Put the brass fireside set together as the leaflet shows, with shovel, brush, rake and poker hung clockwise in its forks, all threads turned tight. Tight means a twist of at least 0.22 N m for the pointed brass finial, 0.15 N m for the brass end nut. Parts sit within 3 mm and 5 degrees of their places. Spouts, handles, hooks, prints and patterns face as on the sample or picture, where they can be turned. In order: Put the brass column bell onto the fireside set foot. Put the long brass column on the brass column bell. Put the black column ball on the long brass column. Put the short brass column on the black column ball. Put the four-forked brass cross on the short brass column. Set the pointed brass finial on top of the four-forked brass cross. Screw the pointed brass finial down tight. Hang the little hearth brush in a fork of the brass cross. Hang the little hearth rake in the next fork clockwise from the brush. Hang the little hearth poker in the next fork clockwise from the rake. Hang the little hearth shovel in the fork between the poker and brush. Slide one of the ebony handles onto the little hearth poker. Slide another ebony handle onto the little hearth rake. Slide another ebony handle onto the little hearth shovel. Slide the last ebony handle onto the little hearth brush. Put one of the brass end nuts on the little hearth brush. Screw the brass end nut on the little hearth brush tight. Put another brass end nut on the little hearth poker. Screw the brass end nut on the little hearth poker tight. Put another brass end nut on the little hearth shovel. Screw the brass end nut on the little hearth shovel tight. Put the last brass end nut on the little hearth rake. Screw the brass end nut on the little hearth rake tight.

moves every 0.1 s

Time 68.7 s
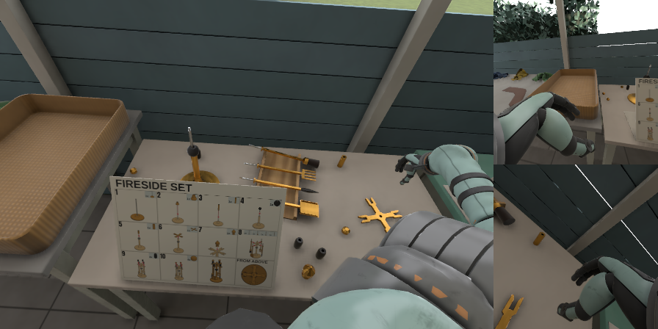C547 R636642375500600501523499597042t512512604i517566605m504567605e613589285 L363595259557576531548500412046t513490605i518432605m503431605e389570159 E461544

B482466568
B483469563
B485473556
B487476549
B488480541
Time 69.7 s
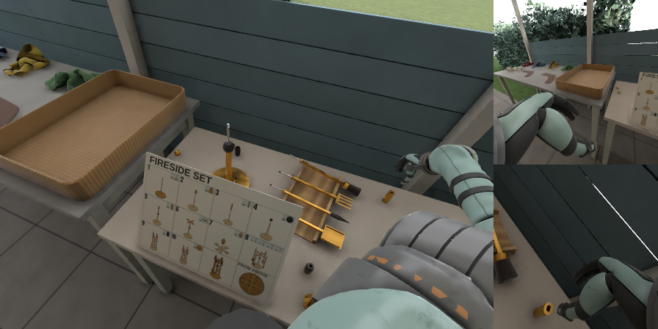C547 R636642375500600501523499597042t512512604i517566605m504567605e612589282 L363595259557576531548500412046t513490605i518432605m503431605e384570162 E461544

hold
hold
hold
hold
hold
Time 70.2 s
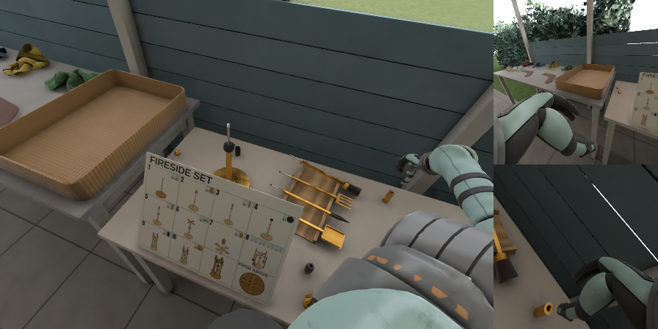C547 R636642374500600501523499597042t512512604i517566605m504567605e612589282 L363595259557576531548500412046t513490605i518432605m503431605e385570162 E461544

R500502499
R502510497499500500500
R504518496498500500500
R504520495
R504519495500501500500
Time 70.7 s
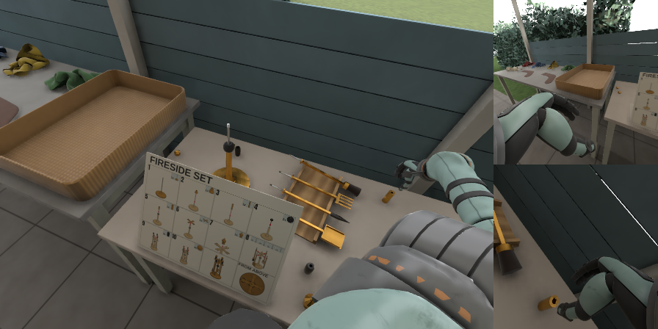C547 R638649373500600500523500597042t512512604i517566605m504567605e611591282 L363595259557576531548500412046t513490605i518432605m503431605e385570162 E461544

R502514497
R501509498
R500505499
hold
R500501500
hold
R500502500t500504500i500497500m500497500
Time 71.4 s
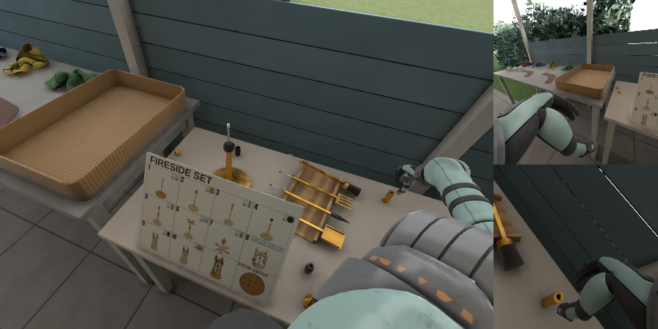C547 R638652372500600500524500597042t512512604i517566605m504567605e610593283 L363595259557576531548500412046t513490605i518432605m503431605e385570162 E461544

R500510500t500506500i500495500m500495500
R500519500501499500500
R500523500t500501500i500498500m500498500
R501523500t501505500i500497500m500499500
R501521500t500501500i500498500m500498500
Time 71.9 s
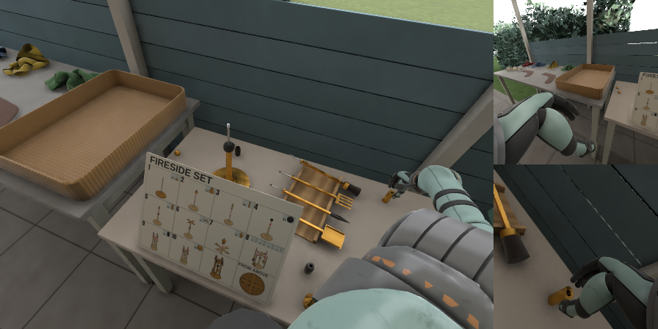C547 R638661372500600501523499597032t512517604i517562605m504562605e606597285 L363595259557576531548500412046t513490605i518432605m503431605e385570162 E461544

R500518500t501505499i500496499
R500511499t501511497i500492498m500495499
R500504499t500499500i500501500m500499500
hold
R500501500t499498501i500501501m500499500
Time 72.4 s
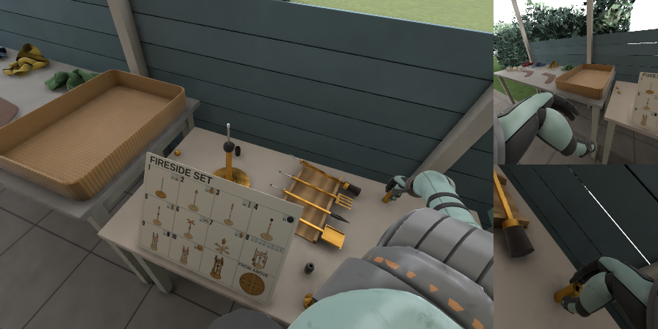C547 R638666372500600501523499597023t513523603i517557605m504559605e604599287 L363595259557576531548500412046t513490605i518432605m503431605e385570162 E461544

Rt500503501i500496501m500496501
hold
Rt500504500i500495500m500495500
Rt500505500i500493500m500494500
Rt500505500i500493500m499494500
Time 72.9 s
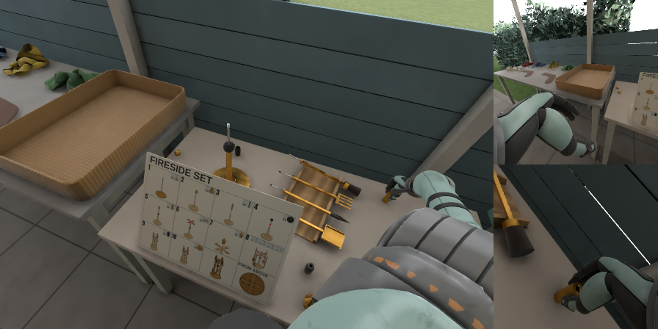C547 R638666372500600501523499597017t513524605i517553606m504553606e604599287 L363595259557576531548500412046t513490605i518432605m503431605e385570162 E461544

Rt500499500i500499500m499495500
Rt500506498i500496498m500499499
Rt501514496i500491497m501498498
Rt502519494i500489496m501496498
Rm500495497
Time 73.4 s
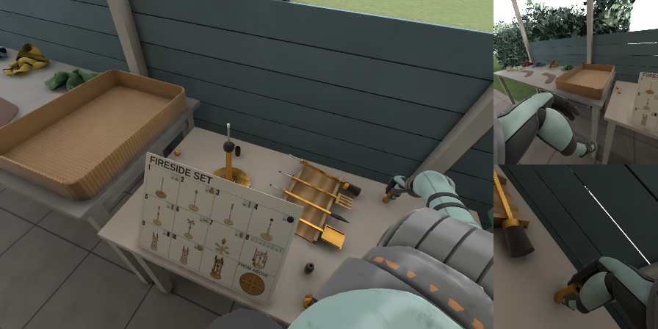C547 R638666372500600501523499597013t513526604i518551606m504552605e604599287 L363595259557576531548500412046t513490605i518432605m503431605e385570162 E461544

Rt501518494i499488496m500493497
hold
hold
R499486500t502519493i499488495
R495471500
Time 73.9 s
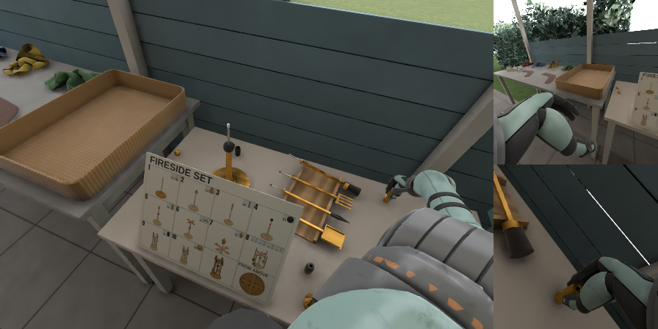C547 R638663372500600501523499597012t512526604i518550606m503552605e605598286 L363595259557576531548500412046t513490605i518432605m503431605e385570161 E461544

R485461501i499487495
R475456503500499500500
R467457504
R462460504501498501500e508491491
R459464504501497501500
